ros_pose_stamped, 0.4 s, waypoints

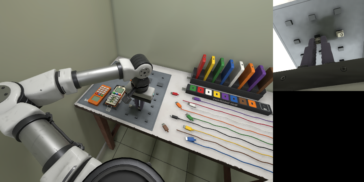R 578 -118 35, 0 0 -100, 60 80 0, 11. Base. Camera 247 -20 513, 66 -17 -74, -25 -97 0
pose: {position: {x: 0.5783, y: -0.1184, z: 0.0353}, orientation: {x: 0.316, y: 0.949, z: 0.000, w: 0.000}}
gripper: {position: 0.0115}
base: {forward: 0.0000, left: 0.0000, turn_left: 0.000}

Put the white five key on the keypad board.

pose: {position: {x: 0.6228, y: -0.0656, z: 0.0572}, orientation: {x: 0.315, y: 0.949, z: 0.000, w: 0.000}}
gripper: {position: 0.0087}
base: {forward: 0.0001, left: -0.0001, turn_left: 0.000}
